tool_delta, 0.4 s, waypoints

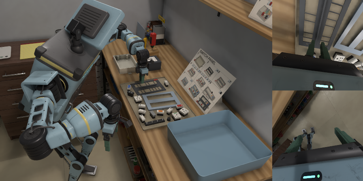R -81 834 760, 0 100 0, -21 0 -98, 110. L 76 951 1430, 1 100 0, 36 0 -93, 20. Base. Camera 1027, 2 59 81, 100 -4 0

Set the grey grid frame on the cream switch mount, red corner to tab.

R500500500 L500498554500499500500 B500500500
